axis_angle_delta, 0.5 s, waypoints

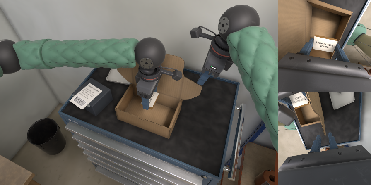R 857 -48 224, -5 20 -98, 96 27 0, 25. L 742 79 132, 0 0 -100, -96 -28 0, 69. Base. Camera 404 -189 705, 45 43 -78, 64 -76 -5

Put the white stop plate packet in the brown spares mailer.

right position: 0.0 -0.1 0.0
left position: 1.9 -5.4 -2.0; rotation: 0.02 0.30 -0.95 0.4; gripper: 6.6
base: 0.0 0.0 0.0
